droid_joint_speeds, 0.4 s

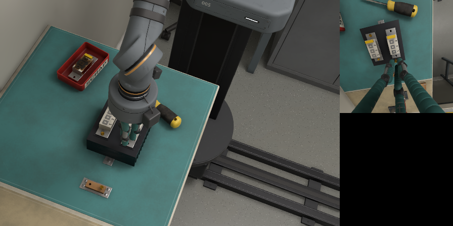R joints 60 -68 48 77 -18 65 -41, 578 -77 957, -1 -1 -100, -51 86 0, 11. Torso joints 812. Base. Camera 1113 77 1915, -55 -7 -83, -33 93 14

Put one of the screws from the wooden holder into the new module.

[0.11, -0.13, 0.12, -0.02, 0.04, -0.12, 0.07, 0.94, -0.002, 0.000, 0.000, 0.000]
